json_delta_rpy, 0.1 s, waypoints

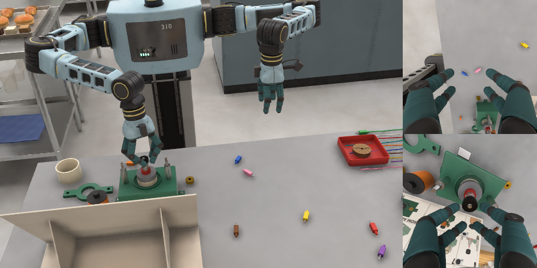R 536 -52 162, 16 8 -98, -43 90 0, 33, tips 18 -25 131, 19 24 131, -19 12 127, -19 -13 128. L 414 326 236, 0 0 -100, 100 0 0, 54, tips 19 35 131, 19 -35 131, -19 -35 131, -19 34 131. Base. Camera 1477 76 885, -82 3 -57, 8 99 -6

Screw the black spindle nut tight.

{"right": {"position": {"x": -11.6, "y": -19.1, "z": 10.0}, "grip": 0.68, "thumb": {"thumb_x": 0.0, "thumb_y": -21.3, "thumb_z": 0.6}, "index": {"index_x": 0.0, "index_y": 22.2, "index_z": 0.1}, "middle": {"middle_x": 0.0, "middle_y": 31.7, "middle_z": 4.2}, "ring": {"ring_x": 0.0, "ring_y": -30.7, "ring_z": 3.2}}, "left": {"position": {"x": -0.3, "y": -0.3, "z": 0.2}, "grip": 0.49, "thumb": {"thumb_x": 0.0, "thumb_y": -0.5, "thumb_z": 0.0}, "index": {"index_x": 0.0, "index_y": -0.1, "index_z": -0.1}, "middle": {"middle_x": 0.0, "middle_y": 0.1, "middle_z": 0.1}, "ring": {"ring_x": 0.0, "ring_y": -0.8, "ring_z": 0.1}}, "base": {"forward": -0.3, "left": -0.6, "turn_left": 0.0}}
